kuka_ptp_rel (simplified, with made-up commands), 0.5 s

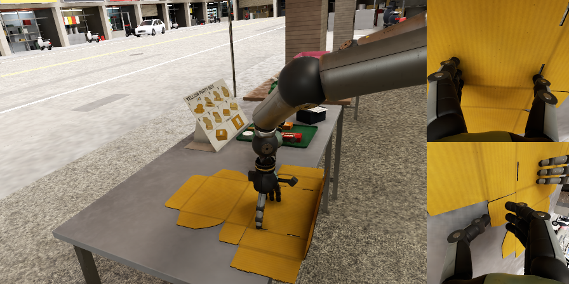R joints 71 27 -117 40 -32 51 33, 638 -208 30, -2 64 -77, -1 77 64, 27, tips 0 -23 145, 23 21 147, 0 22 147, -23 22 147. L joints 80 7 -119 65 -57 2 64, 566 52 17, 2 -1 -100, -3 100 -1, 126, tips 0 76 145, 23 -74 146, 0 -74 146, -23 -74 146. Torso joints 838. Base. Camera 297 831 614, 45 -80 -39, -89 -45 -9

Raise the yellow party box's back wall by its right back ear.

R: PTP_REL {A1 -0.48, A2 -0.63, A3 -0.28, A4 -1.25, A5 0.37, A6 0.60, A7 0.02}
R: GRIP(28.1)
R: SET_thumb({thumb_x 0.0, thumb_y -1.8, thumb_z 1.3})
L: PTP_REL {A1 -0.04, A2 -0.10, A3 -0.04, A4 -0.27, A5 0.01, A6 0.16, A7 -0.12}
L: GRIP(117.3)
L: SET_thumb({thumb_x 0.0, thumb_y -1.2, thumb_z 0.0})
L: SET_index({index_x 0.0, index_y -0.1, index_z 1.5})
